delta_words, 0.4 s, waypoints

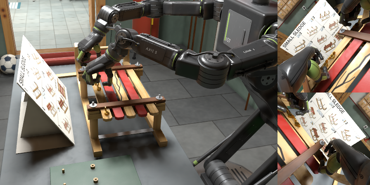R -184 553 1193, 0 100 1, -81 1 -59, 19, tips 17 22 106, 17 69 108, 6 43 73, -10 40 63, -21 39 58. L -126 545 995, 0 100 1, 100 0 -8, 15, tips 18 -26 106, 17 -68 108, 7 -44 73, -10 -39 64, -21 -38 57. Base. Camera 703, 2 49 87, 100 -4 0

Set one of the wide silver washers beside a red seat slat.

R left 6 up 28 near 12 tipaway 0 close 5t500504500i500498500m500500500r500500503l500500500 L left 2 up 24 near 48 close 1t500500500i500500500m500500500r500499502l500499502 B500500500
